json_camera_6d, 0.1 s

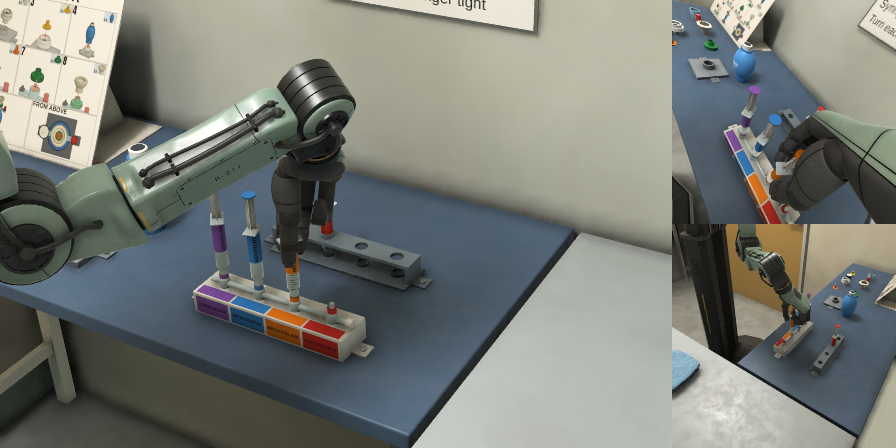R -58 28 1425, -9 92 37, 4 -37 93, 24, tips 19 34 149, 30 78 150, 8 78 150, -13 48 79. Base. Camera 903, -5 -85 -52
{"arm": {"position": [-0.058, 0.028, 1.425], "rotation": [-0.995, -0.101, 0.003, 0.041, -0.372, 0.927], "gripper": 0.024, "thumb": [0.019, 0.034, 0.149], "index": [0.030, 0.078, 0.150], "middle": [0.008, 0.078, 0.150], "ring": [-0.013, 0.048, 0.079]}, "base": [0.000, 0.000, 0.000]}

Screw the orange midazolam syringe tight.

{"arm": {"position": [-0.057, 0.027, 1.427], "rotation": [-0.979, 0.024, -0.203, -0.198, -0.349, 0.916], "gripper": 0.018, "thumb": [0.019, 0.038, 0.149], "index": [0.030, 0.074, 0.150], "middle": [0.008, 0.074, 0.150], "ring": [-0.013, 0.048, 0.079]}, "base": [0.000, 0.000, 0.000]}
